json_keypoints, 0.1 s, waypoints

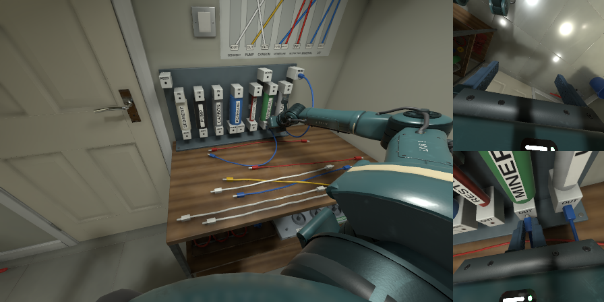R 546 -613 83, 70 -24 -67, -34 -94 -2, 14. L 301 379 210, 0 -1 -100, 1 100 -1, 110. Base. Head -34 38. Camera 100 -48 462, 66 -44 -61, -56 -83 0
{"right": {"points": [461.5, -584.1, 163.4, 551.7, -597.4, 83.7, 540.4, -629.0, 83.2]}, "left": {"points": [300.2, 379.2, 330.2, 301.0, 443.6, 209.9, 300.1, 313.6, 210.6]}, "base": [0.0, 0.0, 0.000], "head": [-0.591, 0.662]}

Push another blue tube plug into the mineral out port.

{"right": {"points": [463.4, -584.2, 163.0, 551.7, -604.0, 83.5, 544.9, -622.9, 83.2]}, "left": {"points": [301.4, 378.8, 329.9, 301.3, 443.6, 209.8, 301.5, 313.6, 210.0]}, "base": [0.0, 0.1, 0.000], "head": [-0.579, 0.657]}
